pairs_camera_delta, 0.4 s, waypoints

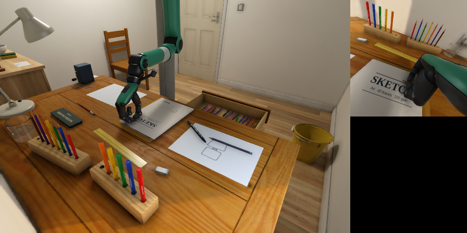R -190 19 838, 18 90 38, -65 41 -65, 0, tips 24 45 133, 28 66 135, 9 54 89. Camera 580, 0 -85 -53

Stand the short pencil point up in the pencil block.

position x=+0 y=-2 z=-1 thumb thumb_x=+1 thumb_y=+5 thumb_z=-2 index index_x=+1 index_y=-5 index_z=-2 middle middle_x=+0 middle_y=+0 middle_z=-6
